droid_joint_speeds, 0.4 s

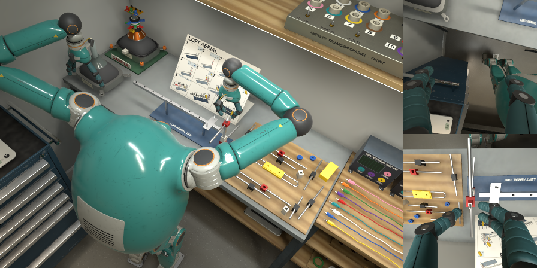R joints 103 64 -70 115 103 -95 -11, 410 -162 234, 1 -6 -100, 10 99 -6, 30, tips 0 -24 146, 12 23 147, -12 23 147. L joints 93 130 -51 135 -50 100 -55, 215 377 334, 0 0 -100, 0 -100 0, 126, tips 0 75 145, 12 -74 147, -12 -74 147. Torso joints 466. Base. Camera -432 -409 1186, 57 24 -78, 46 -89 6

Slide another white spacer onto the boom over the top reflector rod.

[0.03, 0.01, 0.03, -0.02, 0.04, -0.04, -0.01, 0.75, 0.000, -0.002, -0.001, 0.000, 0.000, 0.000, 0.000, 0.000, 0.000, 0.00, 0.00, 0.00, 0.00, 0.00, 0.00, 0.00, 0.00, 0.000, 0.000, 0.000, 0.000, 0.000, 0.000, 0.000, 0.000, 0.000, 0.000, 0.000, 0.000, 0.000]
